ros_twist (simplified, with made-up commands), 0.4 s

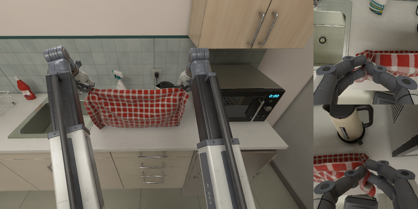R 696 -36 358, 47 8 -88, 16 -99 0, 0, tips 0 -8 144, 12 7 146, -12 6 146. L 605 480 361, 48 8 -88, 17 -99 0, 0, tips 0 7 144, 12 -7 145, -12 -8 146. Camera 46 15 763, 76 13 -63, 16 -99 0

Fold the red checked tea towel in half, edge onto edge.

right_twist: {linear: {x: -0.147, y: -0.025, z: -0.106}, angular: {x: -0.06, y: 0.34, z: 0.00}}
right_gripper: {position: 0.000}
right_thumb: {thumb_x: 0.000, thumb_y: -0.004, thumb_z: 0.004}
right_index: {index_x: 0.000, index_y: 0.003, index_z: 0.002}
right_middle: {middle_x: 0.000, middle_y: 0.002, middle_z: 0.004}
left_twist: {linear: {x: -0.147, y: -0.025, z: -0.107}, angular: {x: -0.06, y: 0.35, z: 0.00}}
left_gripper: {position: 0.000}
left_thumb: {thumb_x: 0.000, thumb_y: 0.002, thumb_z: 0.001}
left_index: {index_x: 0.000, index_y: -0.001, index_z: 0.000}
left_middle: {middle_x: 0.000, middle_y: -0.001, middle_z: 0.000}
